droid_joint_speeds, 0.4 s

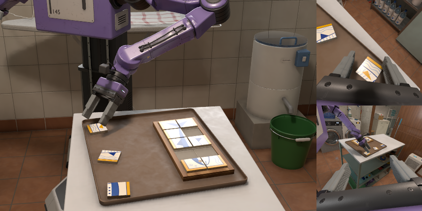R joints 137 128 52 142 116 78 -101, 321 -207 305, 22 95 -23, 93 -13 34, 94. L joints 29 90 116 135 11 40 51, 449 274 55, 68 -22 -70, -32 -95 -1, 66. Torso joints 789. Camera 1464 895 643, -84 -34 -42, -38 93 1

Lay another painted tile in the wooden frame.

[0.00, 0.00, 0.00, 0.01, 0.00, 0.00, 0.00, 0.00, -0.38, 0.13, 0.36, -0.16, 1.87, -0.48, -1.93, 0.30, 0.000]
